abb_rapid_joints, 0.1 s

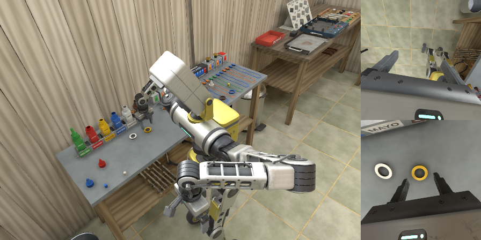R joints 68 130 -107 124 83 -54 71, 110 -506 52, 0 0 -100, -98 -22 0, 64. L joints 3 122 22 118 130 -94 35, 302 317 360, 0 0 -100, 0 -100 0, 110. Torso joints 478. Base. Camera 493 656 1095, -36 -67 -65, -83 54 -9
T_ROB_R: MoveAbsJ [67.9,130.3,-107.2,123.9,82.6,-54.0,71.3], vmax, fine, tool0;
T_ROB_R: g_MoveTo 63.6;
T_ROB_L: MoveAbsJ [2.9,122.2,22.0,118.4,129.9,-93.8,35.4], vmax, fine, tool0;
T_ROB_L: g_MoveTo 110.0;
Set_torso [477.7];
Set_base [0.0,0.0,0.0];

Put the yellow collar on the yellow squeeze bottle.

T_ROB_R: MoveAbsJ [68.0,129.2,-108.0,123.1,82.3,-53.3,71.6], vmax, fine, tool0;
T_ROB_L: MoveAbsJ [2.8,122.2,22.0,118.4,130.0,-93.8,35.4], vmax, fine, tool0;
Set_base [-0.1,0.0,0.0];
